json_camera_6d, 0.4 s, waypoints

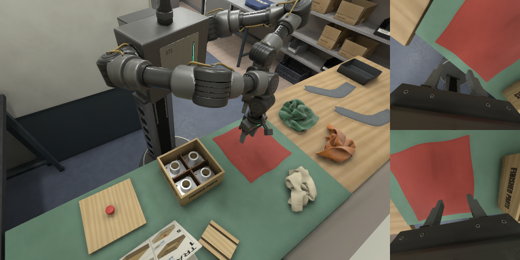R 235 31 853, -4 63 77, -81 43 -40, 55. L 263 -117 977, -3 64 77, -49 66 -57, 55. Base. Camera 1639, 4 -64 -77
{"right": {"position": [0.235, 0.031, 0.853], "rotation": [0.586, 0.643, -0.494, -0.809, 0.430, -0.400], "gripper": 0.055}, "left": {"position": [0.263, -0.117, 0.977], "rotation": [0.870, 0.396, -0.295, -0.493, 0.659, -0.568], "gripper": 0.055}, "base": [0.000, 0.000, 0.000]}

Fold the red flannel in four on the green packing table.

{"right": {"position": [0.233, 0.032, 0.851], "rotation": [0.586, 0.642, -0.495, -0.809, 0.431, -0.399], "gripper": 0.055}, "left": {"position": [0.262, -0.117, 0.976], "rotation": [0.870, 0.395, -0.297, -0.493, 0.661, -0.566], "gripper": 0.055}, "base": [0.020, 0.001, 0.079]}
